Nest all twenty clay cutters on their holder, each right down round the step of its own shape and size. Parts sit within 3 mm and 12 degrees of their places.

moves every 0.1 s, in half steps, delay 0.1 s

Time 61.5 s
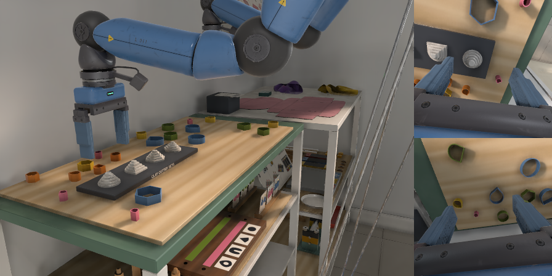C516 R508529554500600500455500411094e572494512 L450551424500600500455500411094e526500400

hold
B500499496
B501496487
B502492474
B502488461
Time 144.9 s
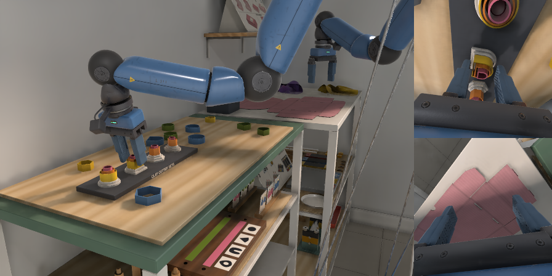C516 R618543611500600500411500454094e644509540 L458567452512597523412500548041e530518441

L477468508494492501500
L453484518491484504500
L419500530485474506500
L394514537479466507500
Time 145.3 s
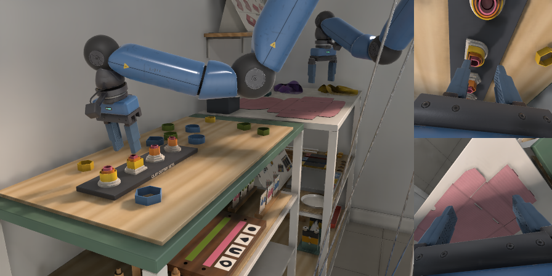C516 R618543611500600500411500454094e644509540 L451560454508598518408500540044e523514443

L390524540477464508500
L400530537479466507500
L424528527485474506500
L452524516488484503500
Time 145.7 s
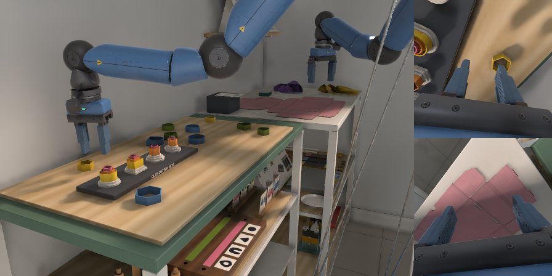C516 R618544612500600500411500454094e644509540 L430565462502600505402501518044e509504449

L479518507494492501500
L494510501
hold
hold
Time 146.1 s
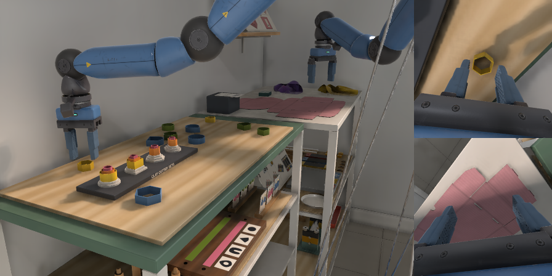C516 R618544611500600500411500454094e644509540 L424569464500600500400501510044e501497452

hold
L502506500
L502512500
L502520500
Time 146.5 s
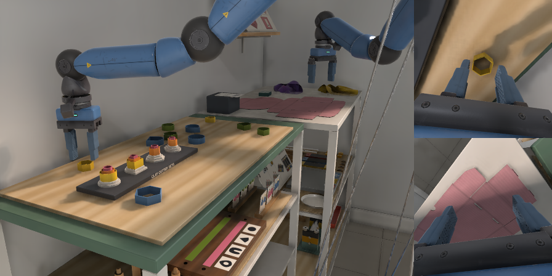C516 R618544611500600500411500454094e644509540 L424570464500600500400500510044e502497452

L500524500
L502520500
L500514500500500500487
L500508500
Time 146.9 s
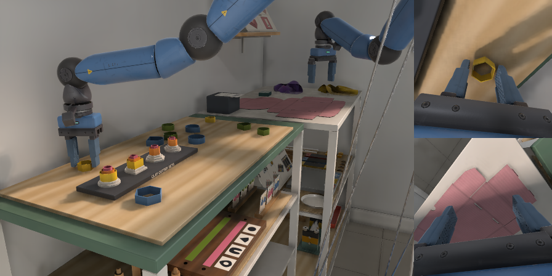C516 R618543611500600500411500454094e644509540 L424575464500600500400500510044e500496452

L500504500
hold
hold
hold
